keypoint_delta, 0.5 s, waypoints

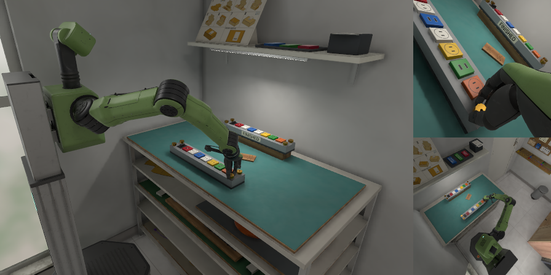R 111 590 970, 3 100 -1, 34 0 94, 13, tips 22 33 125, 22 61 125, 4 60 124, -10 43 56. Base. Camera 1483, 1 40 92, 100 -1 0

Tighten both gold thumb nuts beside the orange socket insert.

R507500496490501521485500495t496532486i498484493m501485493r500500500 B500500500
